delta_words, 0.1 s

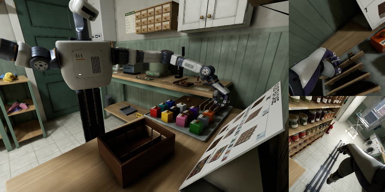R -495 21 318, 0 100 0, -57 0 -82, 96, tips 15 -12 123, 21 106 124, 4 106 125, -13 107 122, -28 104 102. L 463 326 774, 0 100 0, -72 0 70, 10, tips 15 -34 124, 24 -59 126, 6 -60 125, -10 -41 66, -22 -39 59. Base. Camera 376, 0 32 95, 100 1 0

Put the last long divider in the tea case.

R right 0 L down 8 tipaway 0 close 8t500495500i500505500m500505500r500500499l500500500 B500500500
